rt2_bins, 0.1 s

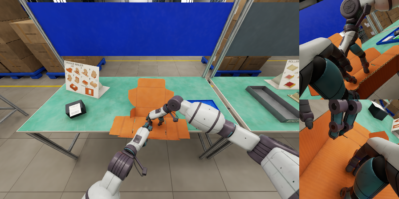R 577 -43 23, 1 0 -100, 10 99 0, 40, tips 21 28 153, 30 88 154, 5 89 155. L 465 10 80, 52 -25 -82, -76 30 -57, 52, tips 21 -19 154, 30 -91 154, 6 -91 155. Base. Head 0 45. Camera 169 0 691, 71 0 -71, 0 -100 0

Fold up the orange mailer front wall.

0 128 128 128 128 128 128 170 128 128 128 128 128 128 128 128 128 140 135 128 121 130 143 183 128 126 127 128 128 128 128 128 128 128 128 128 128 128
